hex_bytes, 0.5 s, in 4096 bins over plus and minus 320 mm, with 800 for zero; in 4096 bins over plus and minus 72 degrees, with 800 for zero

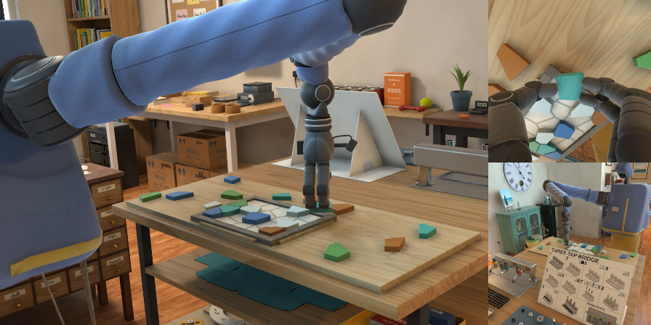R 151 434 1373, -1 100 -2, -25 -2 -97, 36, tips 0 -31 159, 15 28 160, -15 27 160. Camera 1341, -1 23 97, 100 6 0

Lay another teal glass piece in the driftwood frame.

75174B8378067F0C63DC3800800800800800800800800800
